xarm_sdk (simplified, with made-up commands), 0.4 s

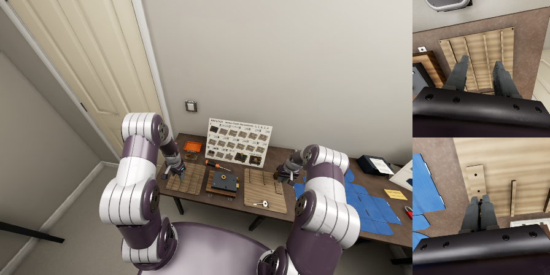R 516 -331 983, 2 0 -100, -5 100 0, 8. L 379 260 1046, 0 0 -100, 33 94 0, 46. Base. Camera 23 17 1746, 69 16 -70, 22 -98 0
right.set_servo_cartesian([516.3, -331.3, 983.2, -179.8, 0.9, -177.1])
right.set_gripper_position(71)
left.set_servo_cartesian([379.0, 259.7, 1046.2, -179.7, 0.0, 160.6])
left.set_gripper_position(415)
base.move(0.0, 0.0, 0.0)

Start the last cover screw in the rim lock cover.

right.set_servo_cartesian([504.9, -272.6, 1008.8, -179.8, 0.0, -139.5])
right.set_gripper_position(0)
left.set_servo_cartesian([378.7, 260.0, 1046.3, -179.7, 0.0, 160.6])
